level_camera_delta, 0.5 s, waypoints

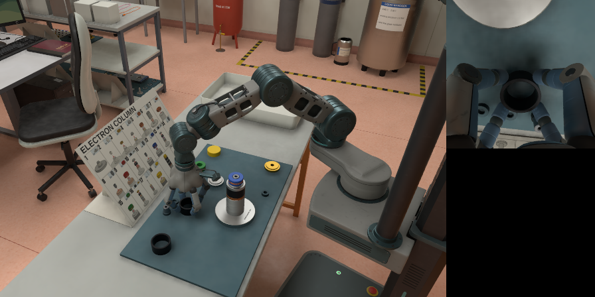R -112 852 851, 0 100 0, -86 0 -51, 55, tips 0 -37 157, 37 0 157, 0 37 157, -38 0 158. Camera 890, 0 59 80, 100 0 0

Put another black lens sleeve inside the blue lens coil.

R500500500500500500482t500512496i481500493m500480493r521500493
